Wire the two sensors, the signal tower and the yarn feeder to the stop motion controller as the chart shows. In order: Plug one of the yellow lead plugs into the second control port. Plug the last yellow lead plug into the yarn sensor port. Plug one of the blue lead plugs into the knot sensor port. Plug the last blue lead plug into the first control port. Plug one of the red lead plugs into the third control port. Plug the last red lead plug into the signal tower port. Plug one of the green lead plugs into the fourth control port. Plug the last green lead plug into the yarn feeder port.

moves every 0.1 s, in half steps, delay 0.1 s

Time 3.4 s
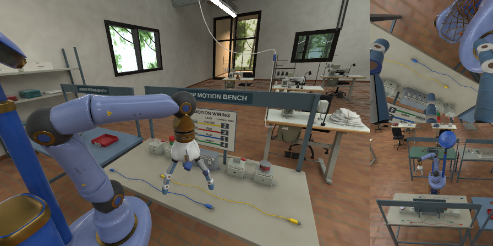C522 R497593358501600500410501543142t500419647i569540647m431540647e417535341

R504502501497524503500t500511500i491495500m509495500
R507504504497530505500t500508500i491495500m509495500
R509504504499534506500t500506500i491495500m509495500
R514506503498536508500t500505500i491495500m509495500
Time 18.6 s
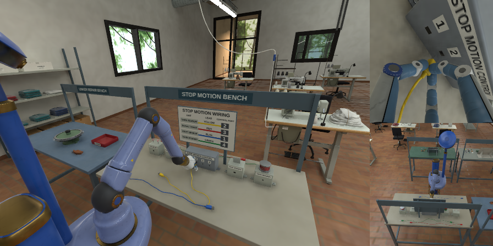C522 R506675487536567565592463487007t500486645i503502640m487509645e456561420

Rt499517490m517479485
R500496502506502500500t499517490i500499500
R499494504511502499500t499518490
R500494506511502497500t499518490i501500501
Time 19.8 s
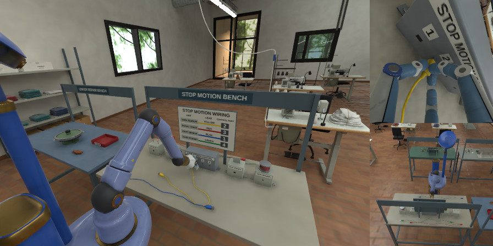C522 R507673491538560570591463482006t500486644i503501639m486508645e456563422

Rt499523486
Rt499521487m523477479
Rt499521487
Rt499516491i494497496m518484486
R503500505t500505498i498499499m506495497
Rt500499500i501500500m500501500
R501500502t500499500i502501500m499500500
Rt500498500m499500500
R500500500
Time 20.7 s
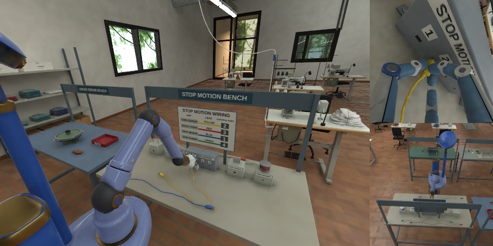C522 R507673492538560570591463482009t500484645i503501639m485510646e456563422

R497500495
R493500486499498498500i501501500
R491502479499496498500
R489506477499496498500
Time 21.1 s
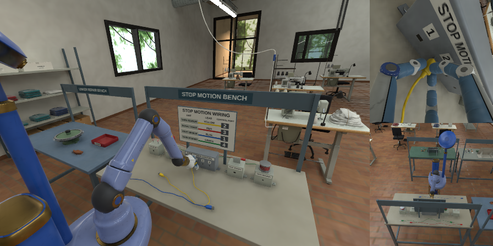C522 R507673490538560570591462483012t500482645i505502639m484510646e456562422

R489510479499498498500
R493506488499498498500t500499500i507504504m499500500
Rt500498501i509506505m498501500
Rt500497502i510506506m498501501
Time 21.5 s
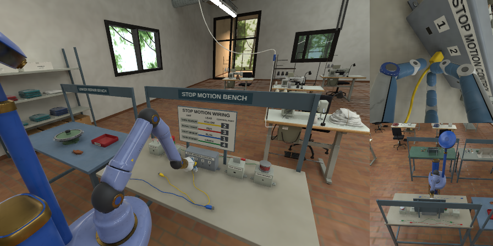C522 R504675486538560571591460485013t500482645i507503640m484509646e456562421

Ri507505504m498501501
Rt500509502m507496501
Rt500510501m507496501
Rt500511499
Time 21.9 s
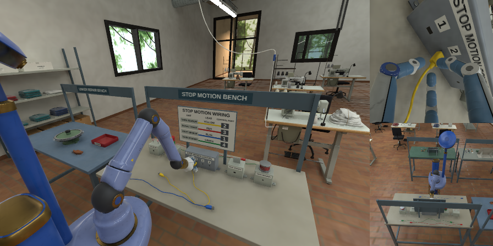C522 R505675486538560571591460485022t500481647i516510646m483510647e456562421

Rt500506499i501500500m507496499
hold
Rm505497499
Rt500503499m507495498
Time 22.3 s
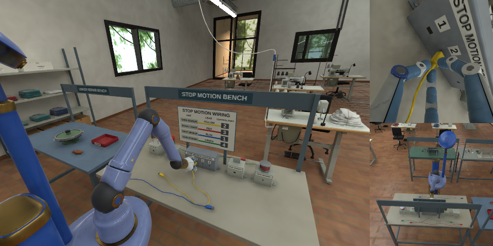C522 R504675486538560571591460485011t500491647i518510646m490506648e456562421

Rt500504498m509494497
Rt500505497m511493495
Rt500506496m512492493
Rt500508495m513492492
Rt500509495
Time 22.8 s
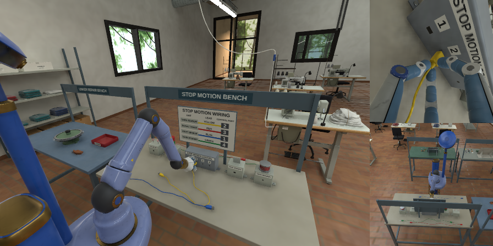C522 R505675486538560571591460485010t500490647i518510646m491504648e456562421

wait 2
R503500505
R506502510
R507502512
R509500515
